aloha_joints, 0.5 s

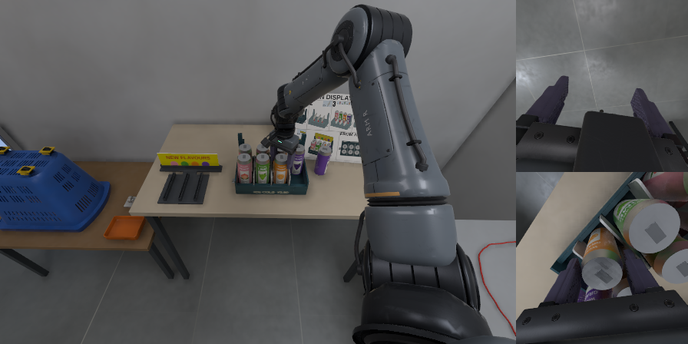R joints -27 133 -41 89 -15 39 -141, 318 -706 946, 0 0 -100, 96 -29 0, 61. L joints 28 -5 -9 68 0 -96 9, 584 153 746, 0 0 -100, 0 -100 0, 94. Torso joints 386. Base. Head -70 45. Camera 187 -77 1522, 24 -67 -71, -94 -34 0
[0.494, -0.081, -0.151, 1.180, 0.007, -1.680, 0.164, 1.00, -0.466, 2.318, -0.711, 1.549, -0.262, 0.672, -2.459, 0.65, 0.386, 0.000, 0.000, 0.000, -1.227, 0.784]

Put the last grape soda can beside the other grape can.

[0.493, -0.081, -0.151, 1.181, 0.007, -1.680, 0.165, 1.00, -0.389, 2.377, -0.763, 1.563, -0.273, 0.738, -2.460, 0.65, 0.386, 0.000, 0.000, 0.000, -1.226, 0.784]
